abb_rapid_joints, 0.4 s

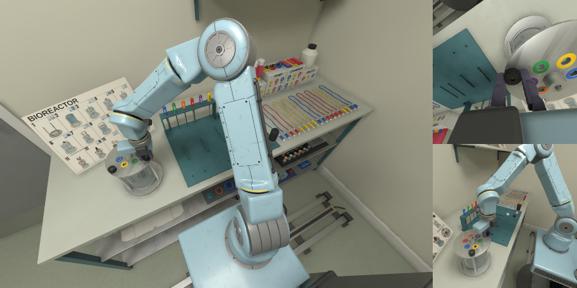R joints 13 35 57 115 -54 60 -119, 447 210 191, 0 0 -100, 21 98 0, 24. Torso joints 528. Base. Camera 8 150 710, 56 -28 -78, -45 -90 0
MoveAbsJ [13.3,34.9,57.5,114.8,-54.3,60.4,-119.1], vmax, fine, tool0;
g_MoveTo 24.1;
Set_torso [528.4];
Set_base [0.0,0.0,0.0];

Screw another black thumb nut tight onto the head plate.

MoveAbsJ [8.7,31.6,51.1,115.5,-48.3,56.8,-85.7], vmax, fine, tool0;
g_MoveTo 0.0;
Set_base [0.0,0.1,0.0];
